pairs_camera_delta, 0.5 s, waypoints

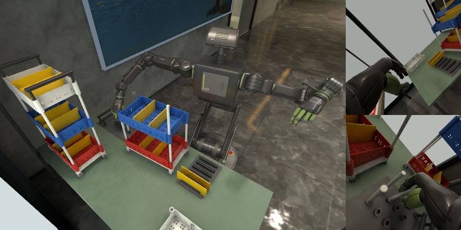R -367 18 1353, 3 76 65, -30 62 -72, 13, tips 15 33 125, 24 60 126, 6 61 125, -10 40 66, -22 39 60. L 563 34 869, -29 86 42, 76 -6 64, 16, tips 15 -31 124, 24 -63 126, 6 -62 125, -10 -41 66, -21 -39 60. Base. Camera 1002, -2 -76 -64

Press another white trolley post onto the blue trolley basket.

R: position x=+0 y=-3 z=-3 grip=-13 thumb thumb_x=+0 thumb_y=+7 thumb_z=-2 index index_x=-1 index_y=-7 index_z=-1 middle middle_x=+0 middle_y=-5 middle_z=-1 ring ring_x=+0 ring_y=+0 ring_z=+0 little little_x=+1 little_y=+0 little_z=+0 | L: position x=+0 y=+0 z=+0 rotation rx=+0.1 ry=+0.0 rz=+0.0 grip=+1 thumb thumb_x=+0 thumb_y=+1 thumb_z=+0 index index_x=+0 index_y=-1 index_z=+0 middle middle_x=+0 middle_y=-1 middle_z=+0 ring ring_x=+0 ring_y=+0 ring_z=+0 little little_x=+0 little_y=+0 little_z=+0 | base forward=+0 left=+0 turn_left=+0.0
